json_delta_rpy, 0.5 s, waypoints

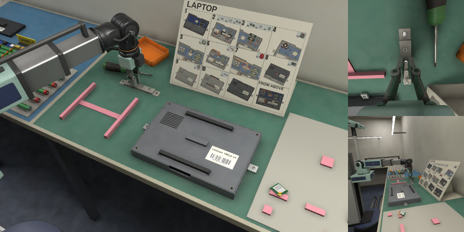R 654 -263 24, 0 1 -100, 100 -2 0, 7. Base. Camera -59 -847 820, 58 35 -74, 46 -88 -6

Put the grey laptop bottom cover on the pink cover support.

{"arm": {"position": {"x": -1.2, "y": -3.0, "z": 7.5}, "grip": 0.23}, "base": {"forward": 0.0, "left": -0.2, "turn_left": 0.0}}
